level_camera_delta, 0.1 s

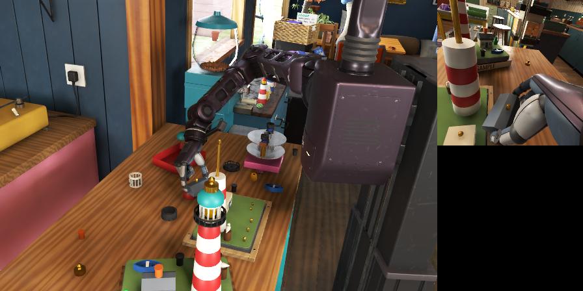R -31 557 899, 33 89 -33, -71 1 -70, 39, tips 13 4 104, 12 73 105, 6 38 53, -8 35 48, -18 34 43. Base. Camera 652, 2 44 90, 100 -5 0

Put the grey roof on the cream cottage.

R537500503500480500485t500516499i501485500m500500500r500500500l500500500
